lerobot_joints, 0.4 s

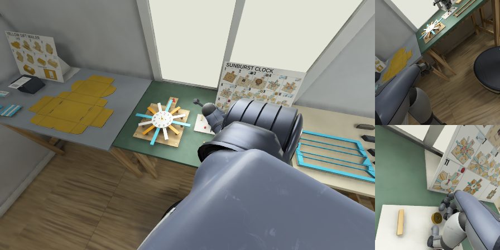R joints -16 13 34 103 -15 -82 70, 265 -574 6, 0 0 -100, -15 -99 0, 21, tips 17 22 107, 17 73 108, 6 44 74, -10 40 66, -22 39 60. L joints -46 56 51 122 103 -85 -63, 284 399 232, 0 0 -100, -35 94 0, 96, tips 15 29 113, 21 -122 113, 4 -123 115, -12 -123 111, -29 -118 91. Torso joints 789. Base. Head -54 55. Camera 93 -58 699, 34 -46 -82, -81 -59 0
{"right_j1.pos": -16.2, "right_j2.pos": 13.3, "right_j3.pos": 34.1, "right_j4.pos": 102.7, "right_j5.pos": -14.5, "right_j6.pos": -82.5, "right_j7.pos": 70.1, "right_grip.pos": 22, "right_thumb_x.pos": 16.7, "right_thumb_y.pos": 21.9, "right_thumb_z.pos": 106.6, "right_index_x.pos": 16.7, "right_index_y.pos": 72.5, "right_index_z.pos": 107.9, "right_middle_x.pos": 6.1, "right_middle_y.pos": 43.8, "right_middle_z.pos": 74.3, "right_ring_x.pos": -9.9, "right_ring_y.pos": 39.8, "right_ring_z.pos": 65.8, "right_little_x.pos": -21.7, "right_little_y.pos": 38.7, "right_little_z.pos": 59.8, "left_j1.pos": -45.6, "left_j2.pos": 55.9, "left_j3.pos": 50.7, "left_j4.pos": 122.2, "left_j5.pos": 103.4, "left_j6.pos": -85.3, "left_j7.pos": -62.9, "left_grip.pos": 100, "left_thumb_x.pos": 14.6, "left_thumb_y.pos": 28.9, "left_thumb_z.pos": 113.0, "left_index_x.pos": 21.2, "left_index_y.pos": -121.9, "left_index_z.pos": 113.5, "left_middle_x.pos": 4.2, "left_middle_y.pos": -122.7, "left_middle_z.pos": 114.8, "left_ring_x.pos": -12.3, "left_ring_y.pos": -123.4, "left_ring_z.pos": 111.3, "left_little_x.pos": -28.8, "left_little_y.pos": -118.2, "left_little_z.pos": 91.3, "t1.pos": 788.7, "forward.pos": 0.0, "left.pos": 0.0, "turn_left.pos": 0.0, "pan.pos": -53.8, "tilt.pos": 55.0}

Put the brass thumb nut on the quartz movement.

{"right_j1.pos": -16.1, "right_j2.pos": 13.2, "right_j3.pos": 33.9, "right_j4.pos": 102.2, "right_j5.pos": -14.8, "right_j6.pos": -82.0, "right_j7.pos": 70.3, "right_grip.pos": 16, "right_thumb_x.pos": 17.2, "right_thumb_y.pos": 26.4, "right_thumb_z.pos": 106.6, "right_index_x.pos": 17.1, "right_index_y.pos": 68.1, "right_index_z.pos": 107.5, "right_middle_x.pos": 6.6, "right_middle_y.pos": 43.4, "right_middle_z.pos": 73.8, "right_ring_x.pos": -10.0, "right_ring_y.pos": 39.8, "right_ring_z.pos": 65.7, "right_little_x.pos": -21.5, "right_little_y.pos": 38.6, "right_little_z.pos": 59.8, "left_j1.pos": -45.6, "left_j2.pos": 56.0, "left_j3.pos": 50.7, "left_j4.pos": 122.2, "left_j5.pos": 103.4, "left_j6.pos": -85.3, "left_j7.pos": -62.9, "left_grip.pos": 100, "left_thumb_x.pos": 14.7, "left_thumb_y.pos": 29.2, "left_thumb_z.pos": 112.8, "left_index_x.pos": 21.2, "left_index_y.pos": -122.4, "left_index_z.pos": 112.9, "left_middle_x.pos": 4.2, "left_middle_y.pos": -123.1, "left_middle_z.pos": 114.4, "left_ring_x.pos": -12.4, "left_ring_y.pos": -123.4, "left_ring_z.pos": 111.3, "left_little_x.pos": -29.2, "left_little_y.pos": -119.9, "left_little_z.pos": 90.0, "t1.pos": 788.8, "forward.pos": 0.0, "left.pos": 0.0, "turn_left.pos": 0.0, "pan.pos": -53.7, "tilt.pos": 54.9}
